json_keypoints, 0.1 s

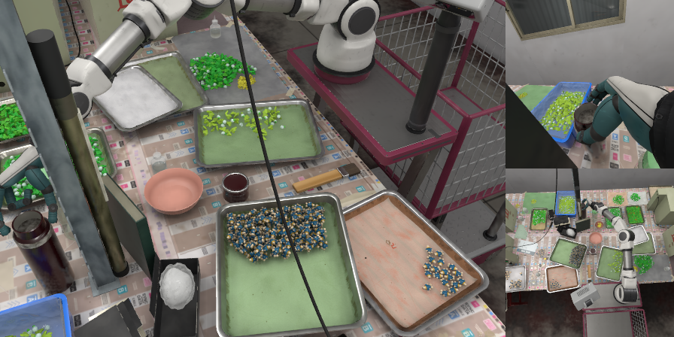R 1136 203 193, 7 67 -74, 100 -7 3, 66, tips 15 6 124, 23 87 126, 6 88 125, -10 40 66. Camera 985 873 887, -29 -64 -71, -91 40 0
{"arm": {"points": [1127.3, 122.9, 282.5, 1092.6, 205.7, 191.9, 1178.8, 199.9, 194.8], "thumb": [15.0, 6.1, 124.1], "index": [23.5, 87.3, 125.7], "middle": [6.1, 87.7, 125.2], "ring": [-10.1, 40.3, 65.9]}}

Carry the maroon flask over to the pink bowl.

{"arm": {"points": [1126.7, 123.2, 283.7, 1092.9, 205.9, 193.1, 1177.3, 200.3, 196.1], "thumb": [15.0, 8.1, 124.1], "index": [23.5, 87.1, 125.7], "middle": [6.1, 87.5, 125.2], "ring": [-10.0, 40.2, 66.0]}}
